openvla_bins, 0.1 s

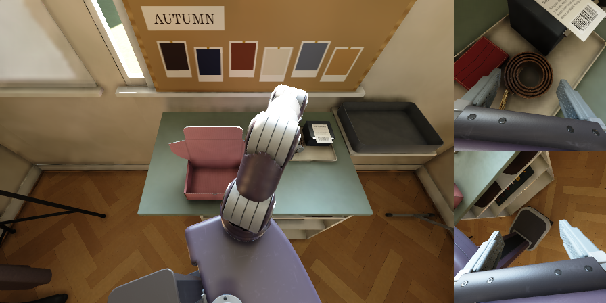R 414 392 390, -6 14 99, 87 49 -2, 94. L 327 -44 963, 54 15 83, 53 71 -47, 94. Base. Head 70 57. Camera 1635, 0 -55 -84

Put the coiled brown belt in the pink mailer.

128 128 128 128 128 128 255 132 129 133 128 128 128 255 128 128 128 128 128
